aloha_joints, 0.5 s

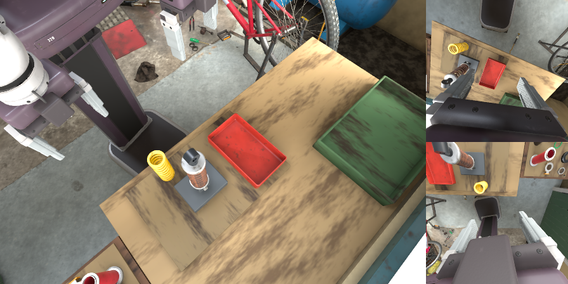R joints 4 6 24 119 0 32 -4, 353 -202 358, 0 0 -100, 0 -100 0, 94. L joints -19 23 4 113 0 40 19, 402 77 378, 0 0 -100, 0 100 0, 94. Torso joints 868. Base. Camera 671 -209 721, -27 31 -91, 81 59 -4
[-0.324, 0.396, 0.072, 1.969, 0.000, 0.705, 0.324, 1.00, 0.063, 0.102, 0.411, 2.069, 0.001, 0.560, -0.064, 1.00, 0.868, 0.000, 0.000, 0.000]

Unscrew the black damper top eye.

[-0.315, 0.369, 0.077, 2.000, 0.004, 0.689, 0.312, 1.00, 0.045, 0.076, 0.413, 2.095, -0.006, 0.553, -0.040, 1.00, 0.868, 0.052, -0.052, -0.001]
